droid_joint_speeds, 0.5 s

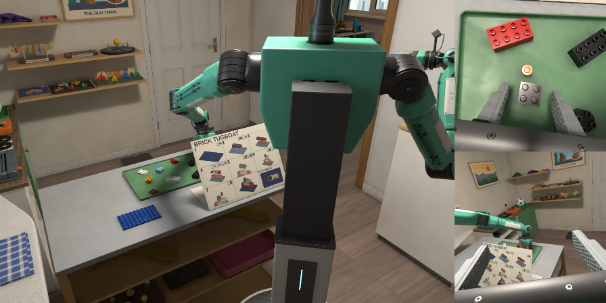R joints 13 32 31 129 -66 84 -26, 428 -290 1396, 34 94 -7, 94 -34 -2, 110. L joints 51 43 -79 46 97 -82 28, 542 467 845, -40 -25 -88, -53 85 -1, 56. Torso joints 856. Base. Camera -1009 79 1700, 87 16 -46, 18 -98 -1

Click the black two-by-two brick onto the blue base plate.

[0.00, 0.00, 0.00, 0.00, 0.00, 0.00, 0.00, 0.00, -0.03, -0.06, 0.01, -0.11, -0.01, 0.03, -0.06, 0.49, 0.000, 0.000, 0.000, 0.000]
